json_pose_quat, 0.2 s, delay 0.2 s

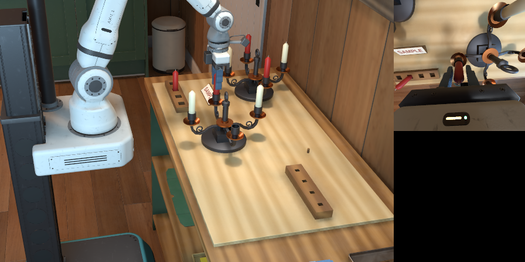R 474 61 173, -1 -2 -100, 1 -100 2, 31. Base. Camera -6 -1535 998, 22 83 -52, 97 -24 3
{"arm": {"position": [0.474, 0.061, 0.173], "rotation": [0.010, 1.000, 0.003, -0.003], "gripper": 0.031}, "base": [0.000, 0.000, 0.000]}

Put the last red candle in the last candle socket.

{"arm": {"position": [0.471, 0.071, 0.230], "rotation": [0.007, 1.000, 0.003, -0.001], "gripper": 0.036}}
